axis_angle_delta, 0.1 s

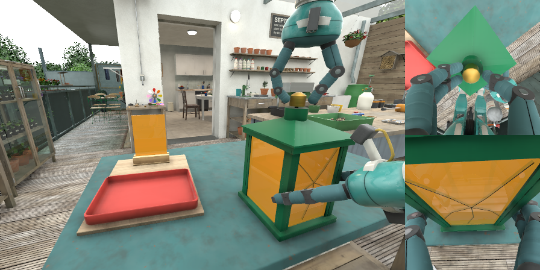R 542 0 86, 55 61 -58, 75 -66 1, 126, tips 0 -78 143, 12 73 146, -12 70 147. L 580 46 259, 1 1 -100, 6 -100 -1, 30, tips 0 24 146, 12 -23 147, -12 -24 146. Base. Head 29 16. Camera 190 45 278, 84 46 -28, 48 -88 0

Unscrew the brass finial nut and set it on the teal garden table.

right position: 0.0 0.0 0.0; gripper: 11.8; thumb: 0.0 1.1 0.4; index: 0.0 -0.8 0.3; middle: 0.0 -0.8 0.3
left position: 0.0 0.0 0.0; gripper: 2.4; thumb: 0.0 -0.5 0.0; index: 0.0 0.5 0.0; middle: 0.0 0.4 0.0
base: 0.0 0.0 0.0
